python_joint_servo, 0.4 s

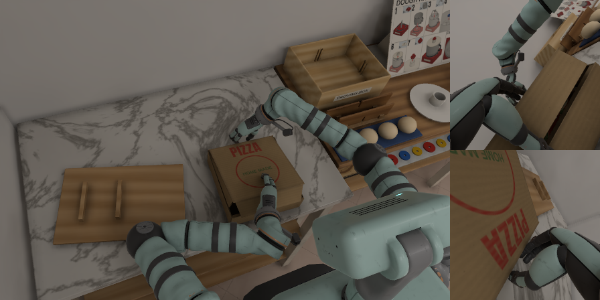R joints 71 32 -44 64 108 -81 -34, 619 -67 55, 17 -1 -98, 4 100 -1, 24, tips 13 21 104, 17 58 105, 4 57 105. L joints 70 32 -80 135 35 -116 121, 400 -35 91, 47 -16 -87, -78 39 -50, 81, tips 14 14 102, 18 -89 104, 3 -90 106. Torso joints 221. Base. Camera 35 320 1009, 49 -28 -83, -37 -92 9
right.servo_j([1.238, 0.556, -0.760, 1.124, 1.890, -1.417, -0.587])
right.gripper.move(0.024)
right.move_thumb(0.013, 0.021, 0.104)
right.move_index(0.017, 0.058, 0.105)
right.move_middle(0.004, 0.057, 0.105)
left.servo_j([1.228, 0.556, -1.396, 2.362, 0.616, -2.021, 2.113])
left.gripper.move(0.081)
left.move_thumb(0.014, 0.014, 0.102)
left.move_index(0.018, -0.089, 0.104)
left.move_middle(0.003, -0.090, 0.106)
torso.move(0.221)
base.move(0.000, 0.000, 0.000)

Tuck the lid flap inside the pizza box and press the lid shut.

right.servo_j([1.236, 0.557, -0.760, 1.130, 1.891, -1.419, -0.589])
right.move_index(0.018, 0.058, 0.106)
right.move_middle(0.004, 0.058, 0.105)
left.servo_j([1.269, 0.586, -1.364, 2.322, 0.638, -1.933, 2.070])
left.gripper.move(0.071)
left.move_thumb(0.011, 0.004, 0.105)
left.move_middle(0.004, -0.090, 0.106)
